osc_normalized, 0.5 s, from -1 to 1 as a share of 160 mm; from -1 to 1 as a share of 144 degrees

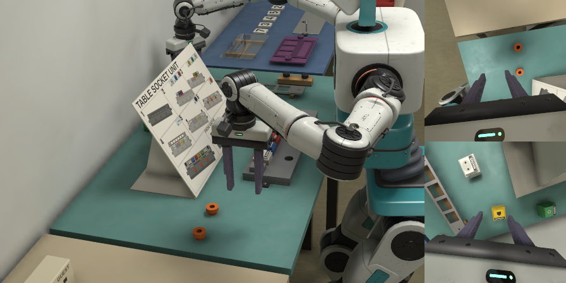R 613 -317 83, 3 0 -100, 62 78 2, 73. L 350 330 123, 0 0 -100, 99 -17 0, 57. Base. Camera 171 1582 965, 17 -85 -49, -99 -16 -7

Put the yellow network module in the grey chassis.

[0.062, 0.037, 0.009, 0.006, 0.005, -0.341, -0.13, 0.000, 0.000, 0.000, 0.000, 0.000, 0.000, 0.11, 0.000, 0.000, 0.000]
